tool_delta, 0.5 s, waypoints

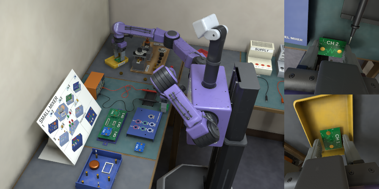R -117 1213 1839, 0 100 0, -71 0 70, 50. L 155 1222 1372, 0 100 0, 23 0 97, 55. Base. Camera 1246, 2 64 77, 100 -3 0

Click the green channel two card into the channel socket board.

R533455428500500496500 L537471453500500500489 B500500500
